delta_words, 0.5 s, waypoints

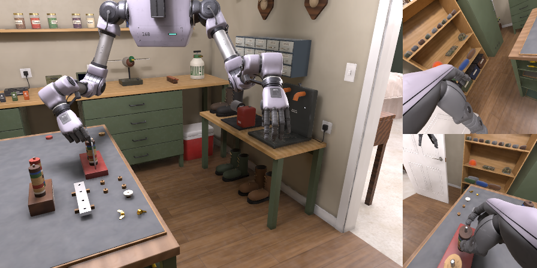R -445 441 1072, 36 90 23, 47 4 -88, 22, tips 15 21 125, 23 72 126, 5 43 71, -11 40 63, -27 38 57. L 212 330 895, 0 100 0, 5 0 100, 96, tips 15 12 123, 26 -105 124, 5 -106 125, -16 -106 122, -40 -102 103. Base. Camera 584, 0 36 93, 100 0 0

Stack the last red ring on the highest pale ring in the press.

R left 55 up 22 away 7 ccw 12 open 1t500499500i500500500m500500503r500500502l500500501 L right 0 B500500500
